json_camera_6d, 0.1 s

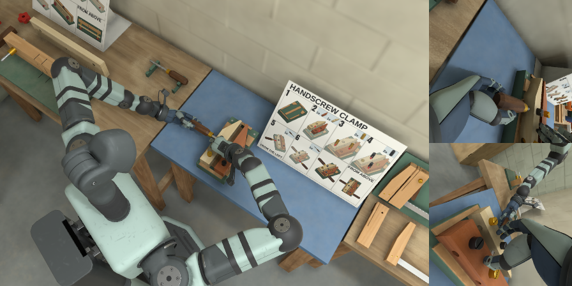R 29 25 1385, 15 8 98, -83 -53 18, 48, tips 13 9 104, 20 69 105, 5 70 105, -8 34 55. L -72 -67 1461, 82 52 -24, -34 12 -93, 39, tips 13 -14 104, 20 -66 105, 5 -65 105, -8 -34 55. Base. Camera 2215, 0 -41 -91
{"right": {"position": [0.029, 0.025, 1.385], "rotation": [-0.539, 0.842, 0.012, -0.828, -0.533, 0.176], "gripper": 0.048, "thumb": [0.013, 0.009, 0.104], "index": [0.020, 0.069, 0.105], "middle": [0.005, 0.070, 0.105], "ring": [-0.008, 0.034, 0.055]}, "left": {"position": [-0.072, -0.067, 1.461], "rotation": [0.456, -0.846, -0.276, -0.343, 0.120, -0.932], "gripper": 0.039, "thumb": [0.013, -0.014, 0.104], "index": [0.020, -0.066, 0.105], "middle": [0.005, -0.065, 0.105], "ring": [-0.008, -0.034, 0.055]}, "base": [0.000, 0.000, 0.000]}

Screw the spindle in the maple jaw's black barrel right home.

{"right": {"position": [0.029, 0.028, 1.388], "rotation": [-0.542, 0.840, 0.006, -0.827, -0.535, 0.173], "gripper": 0.050, "thumb": [0.018, 0.008, 0.105], "index": [0.020, 0.070, 0.105], "middle": [0.005, 0.070, 0.105], "ring": [-0.008, 0.034, 0.056]}, "left": {"position": [-0.071, -0.067, 1.461], "rotation": [0.559, -0.821, 0.112, -0.137, -0.225, -0.965], "gripper": 0.035, "thumb": [0.012, -0.014, 0.104], "index": [0.020, -0.066, 0.106], "middle": [0.005, -0.064, 0.105], "ring": [-0.008, -0.034, 0.056]}, "base": [0.000, 0.000, 0.000]}
